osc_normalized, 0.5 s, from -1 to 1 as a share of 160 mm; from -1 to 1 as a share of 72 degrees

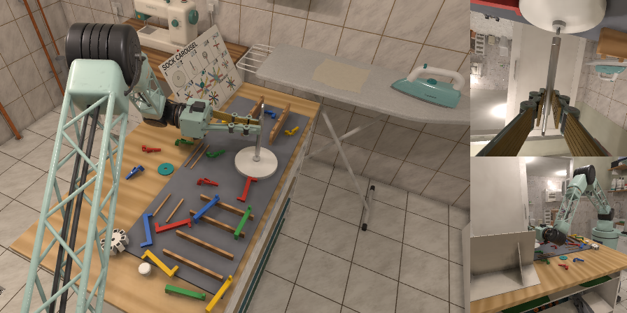R 891 -130 1027, 6 -100 0, 100 6 0, 17. Base. Camera 70 -247 1726, 68 15 -72, 24 -97 3

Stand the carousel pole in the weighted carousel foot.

[0.002, 0.005, -0.065, 0.000, 0.000, 0.000, 1.00, 0.000, 0.000, 0.000]
